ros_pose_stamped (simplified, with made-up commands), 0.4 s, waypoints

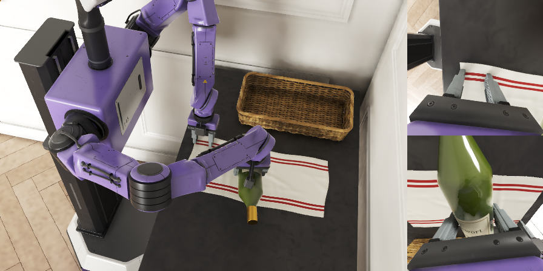R 510 -40 865, -7 24 -97, -96 -27 1, 73. L 326 88 794, 0 0 -100, 100 1 0, 44. Base. Camera 587 -831 1992, -17 61 -78, 96 28 0
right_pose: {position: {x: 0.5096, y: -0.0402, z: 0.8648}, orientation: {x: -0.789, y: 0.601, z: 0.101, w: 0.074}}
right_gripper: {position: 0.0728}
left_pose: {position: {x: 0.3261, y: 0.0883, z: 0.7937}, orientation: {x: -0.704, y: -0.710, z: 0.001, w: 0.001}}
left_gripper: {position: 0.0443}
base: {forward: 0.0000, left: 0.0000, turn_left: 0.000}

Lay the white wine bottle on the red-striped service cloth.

right_pose: {position: {x: 0.5107, y: -0.0119, z: 0.8461}, orientation: {x: -0.706, y: 0.696, z: 0.091, w: 0.090}}
right_gripper: {position: 0.0628}
left_pose: {position: {x: 0.3254, y: 0.0886, z: 0.7934}, orientation: {x: -0.704, y: -0.710, z: 0.000, w: 0.001}}
